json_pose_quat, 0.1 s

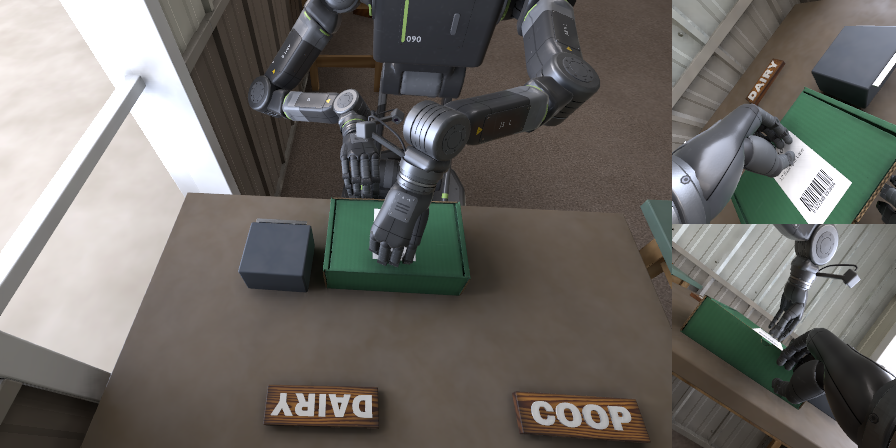R 524 -96 51, 72 19 -66, 64 17 75, 20, tips 15 29 124, 21 64 125, 4 66 126, -12 65 122, -27 66 109. L 663 -53 91, -10 -1 -99, -94 33 10, 10, tips 15 -34 124, 21 -59 125, 4 -60 125, -13 -60 122, -28 -62 109. Base. Camera 1001 -58 649, -55 -14 -83, -17 98 -5
{"right": {"position": [0.524, -0.096, 0.051], "rotation": [0.252, 0.556, 0.723, 0.323], "gripper": 0.020, "thumb": [0.015, 0.029, 0.124], "index": [0.021, 0.064, 0.125], "middle": [0.004, 0.066, 0.126], "ring": [-0.012, 0.065, 0.122], "little": [-0.027, 0.066, 0.109]}, "left": {"position": [0.663, -0.053, 0.091], "rotation": [0.045, 0.580, -0.813, -0.028], "gripper": 0.010, "thumb": [0.015, -0.034, 0.124], "index": [0.021, -0.059, 0.125], "middle": [0.004, -0.060, 0.125], "ring": [-0.013, -0.060, 0.122], "little": [-0.028, -0.062, 0.109]}, "base": [0.000, 0.000, 0.000]}

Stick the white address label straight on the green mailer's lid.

{"right": {"position": [0.524, -0.096, 0.050], "gripper": 0.021, "thumb": [0.015, 0.030, 0.124], "middle": [0.004, 0.065, 0.126]}, "left": {"position": [0.654, -0.054, 0.086], "rotation": [0.043, 0.580, -0.813, -0.026], "gripper": 0.011, "middle": [0.004, -0.060, 0.126]}}
